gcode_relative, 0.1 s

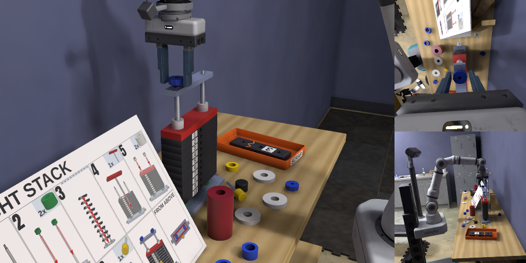R 566 -27 1136, 0 0 -100, 97 -24 1, 43. Camera 347 801 1378, 19 -90 -39, -98 -21 0

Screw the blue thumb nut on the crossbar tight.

G91 G1 X0.0 Y0.0 Z0.0 A-0.2 B0.0 C11.9 S42.5
